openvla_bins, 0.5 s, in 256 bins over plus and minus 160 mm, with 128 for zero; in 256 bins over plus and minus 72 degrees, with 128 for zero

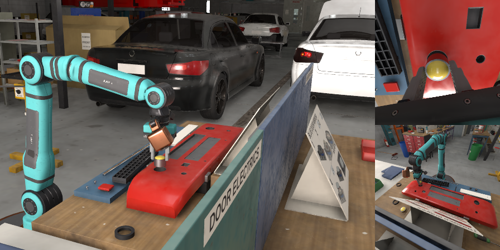R -99 114 1399, -2 96 28, 98 7 -17, 42. Camera 619, 2 -96 -28

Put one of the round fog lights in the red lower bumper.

127 139 131 128 128 128 75
